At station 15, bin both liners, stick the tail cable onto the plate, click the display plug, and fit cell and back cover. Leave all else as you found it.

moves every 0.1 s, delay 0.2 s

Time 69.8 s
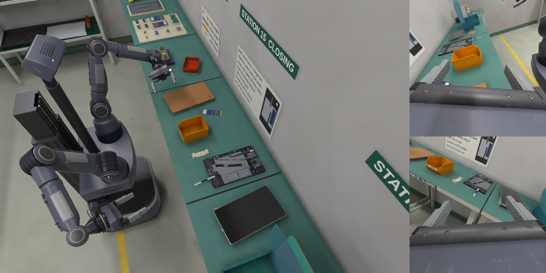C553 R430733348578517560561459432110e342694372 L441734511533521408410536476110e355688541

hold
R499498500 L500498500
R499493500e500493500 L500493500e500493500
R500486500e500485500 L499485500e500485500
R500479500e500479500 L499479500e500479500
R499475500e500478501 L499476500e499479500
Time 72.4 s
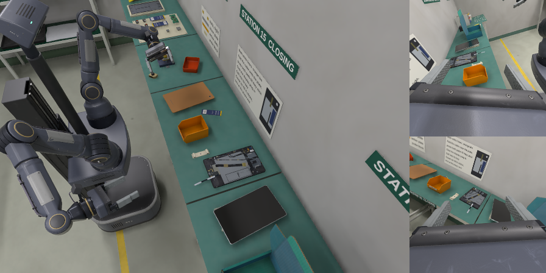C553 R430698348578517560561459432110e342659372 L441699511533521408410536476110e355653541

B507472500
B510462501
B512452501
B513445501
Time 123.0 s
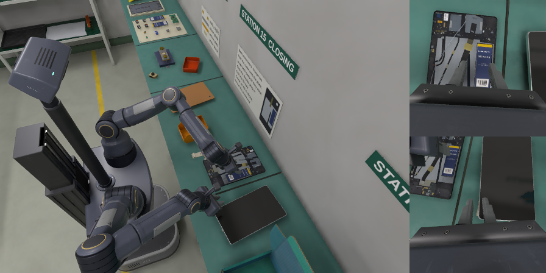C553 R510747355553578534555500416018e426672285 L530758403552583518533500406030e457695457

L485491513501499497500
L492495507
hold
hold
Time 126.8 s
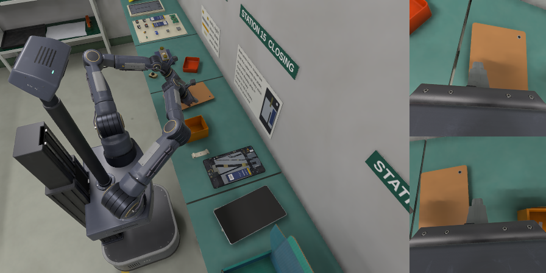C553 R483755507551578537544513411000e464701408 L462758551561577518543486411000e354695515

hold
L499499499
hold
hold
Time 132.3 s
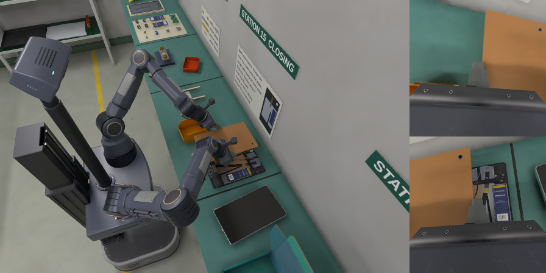C553 R531748405556577531533513407000e474678317 L515748448562577514536488407000e426680495

R511510473 L517510461
R508518481 L512518470498502499500
R504525490e507516490 L508525478
R501529495 L505528484
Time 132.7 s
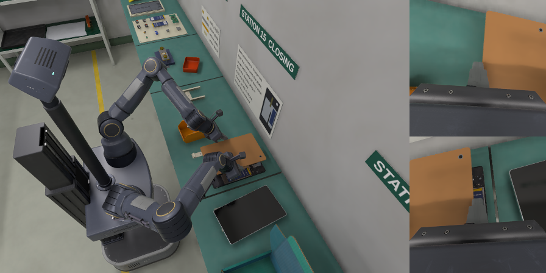C553 R538754390556577530532513406000e470679309 L522754434562577513534488407000e439684486

R499526500 L503526488
R498522502 L501522490e512517498
R497517504 L500517492
R496513505 L500513493
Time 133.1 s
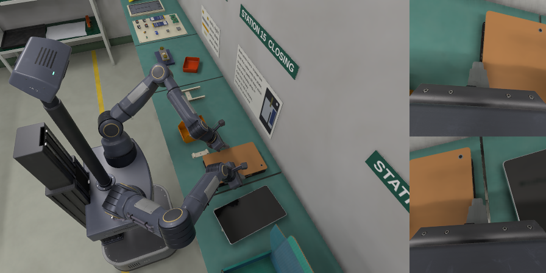C553 R539764388556577529532513406000e474685307 L523764432562577513534488407000e445691484

R496506506 L500506494
hold
hold
hold
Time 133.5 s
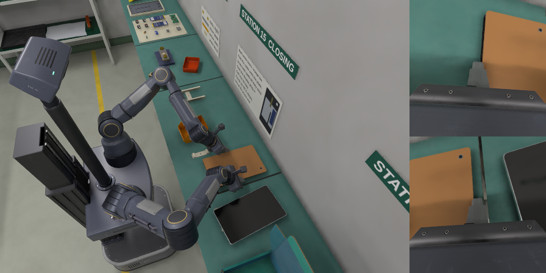C553 R539768388556577529532512406000e475688307 L524768431562577513534488407000e446693484

R496502507 L500501495
R496504509502498499500 L500504496499501498500
R496505508 L499505496
R496504507 L499504495
hold
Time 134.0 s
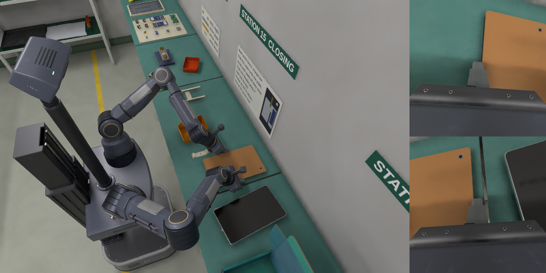C553 R539769388557576530533512406000e476689307 L524769432564576513534488407000e446694484

R496501507
hold
hold
R497500501502499501500 L498500499498501501500
R499499497502499502500 L497499503
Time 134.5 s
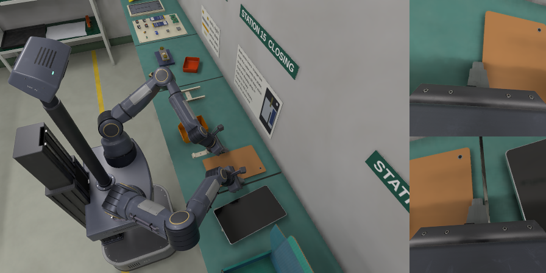C553 R539770388557576530533512406000e477690307 L523770432564576513534488407000e446694484

R499494494 L497491503499502501500
R500488494 L498484501500503501500
R498487501498496500500 L501486495502506501500
R497490507496492499500 L503494491505510501500
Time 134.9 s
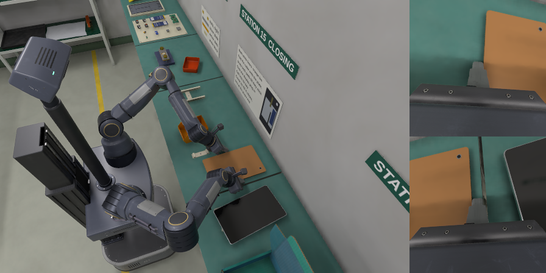C553 R539769387556577532533514407000e474687306 L523768432563577511532487406000e444692486

R496495512494488498500 L505499487506513502500
R495498515493486497500e506503506 L505500486506513502500
R495499514494487497500e507506506 L504500488505511502500
R496500511495490498500 L502500492504509501500
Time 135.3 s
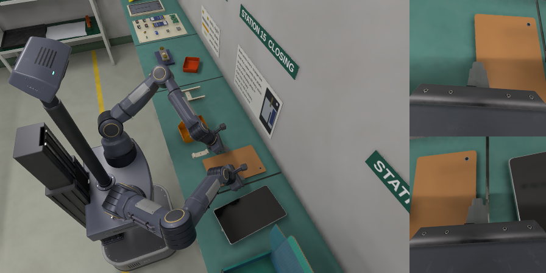C553 R538765390553578534546507411000e475686308 L525766428562578506517494402000e446691483

R497502507497493499500 L501502495503506501500
R498505504498496499500 L500505498
R498506502 L499507500
R498506501 L498507500
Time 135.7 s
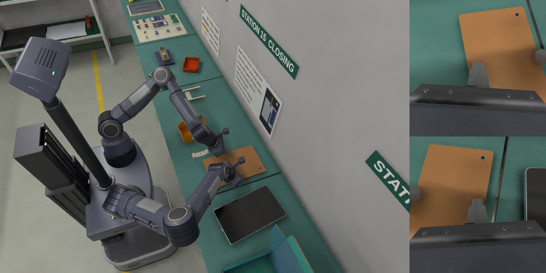C553 R537766394550579536557501418000e476687309 L526767425561579504506500400000e447692482

R498506500 L498506500
R498508499 L497507500
R497510499 L496510500
R497512499 L496512500
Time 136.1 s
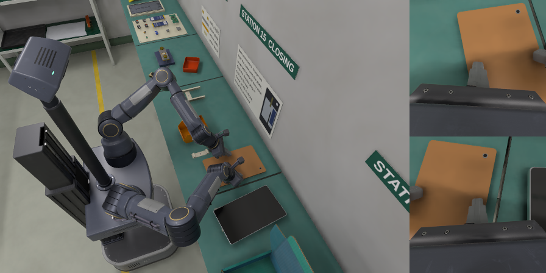C553 R537768395551578536558500419000e477688310 L526768425562578504506500400000e447693482

hold
hold
R497507499 L496507499
R497500499 L497501499
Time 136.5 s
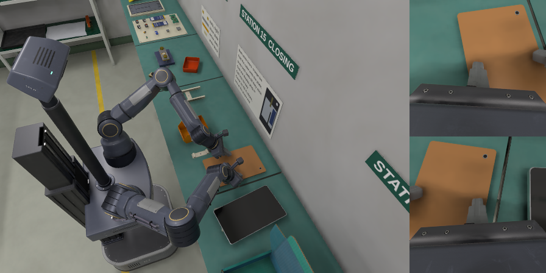C553 R537768395552577537558499419000e477688309 L526768425563577504506500400000e447693482

R497491499 L497492498
R497481498500500502540 L496481499500501501540e495493502
R496472497500500500540 L494472500500501500540e492489504
R494471493500500500540 L490471503500500500540
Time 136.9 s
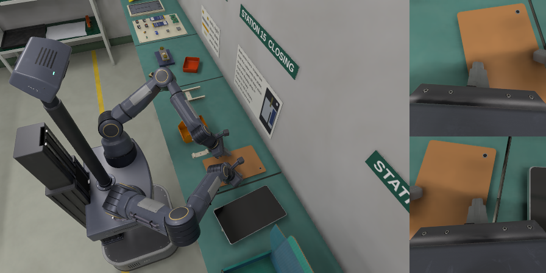C553 R536766394550579536558500419000e475686309 L526766424561579504506500400000e446691482

R488470485500500500540 L481470505500499500540
R482470477500500500540 L472470507500500500540
R480471475500500500540e466481482 L469471509500500500540
R481475477500500500529e468485484 L470474508500500500529
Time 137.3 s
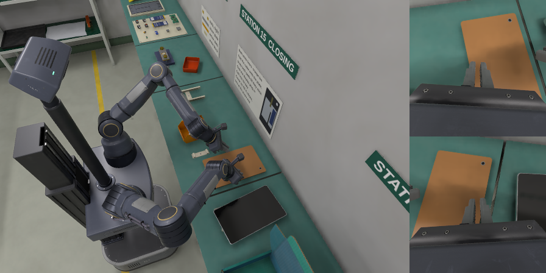C553 R533754389550579536558500419023e464677305 L520754426562579504506500400023e438683485

R486482483 L478482506
R491488489 L486488504
R496494495 L493494502
hold
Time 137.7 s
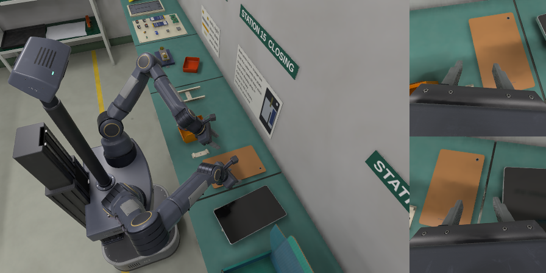C553 R526744381550578536558500419060e453671299 L509744428562579504506500400059e429675488

hold
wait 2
L499500501
R498500501 L498500502
hold
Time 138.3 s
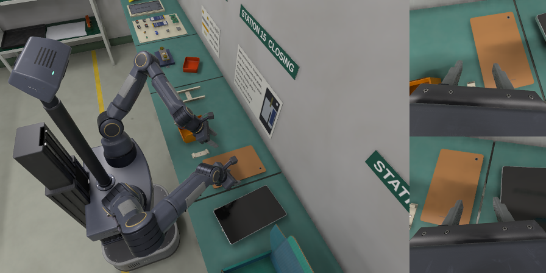C553 R526743380550579536558500419060e452671299 L508743429561579504506500400059e429675488

hold
hold
hold
hold
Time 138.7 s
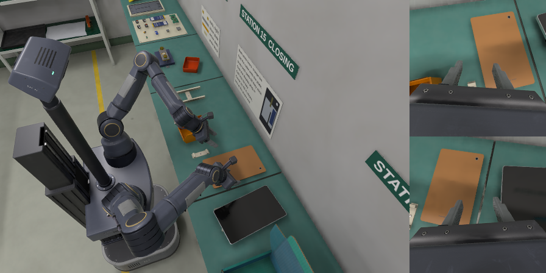C553 R525744380550579536558500419060e452671299 L508744429561579504506500400059e428675488

hold
hold
hold
hold
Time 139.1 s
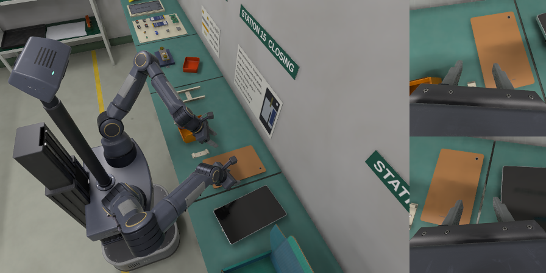C553 R525744380550579536558500419060e452671299 L508744429561579504506500400059e428675488

hold
hold
hold
hold
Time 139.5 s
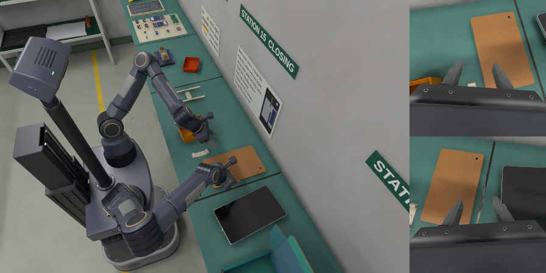C553 R525744380550579536558500419060e452671299 L508744429561579504506500400059e428675488

done
